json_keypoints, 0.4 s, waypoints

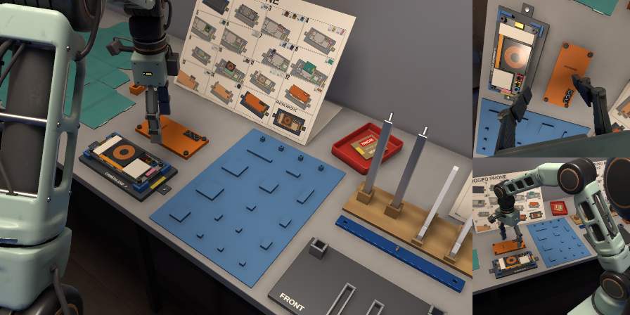R 558 126 75, 0 0 -100, 95 30 0, 90. Base. Camera -87 -291 671, 68 25 -68, 36 -93 1
{"arm": {"points": [557.6, 125.7, 194.9, 505.3, 109.4, 74.9, 609.8, 142.8, 74.9]}, "base": [0.0, 0.0, 0.000]}

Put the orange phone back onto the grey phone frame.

{"arm": {"points": [588.6, 126.7, 182.8, 535.9, 137.7, 62.3, 643.6, 116.5, 63.4]}, "base": [0.0, 0.1, 0.000]}
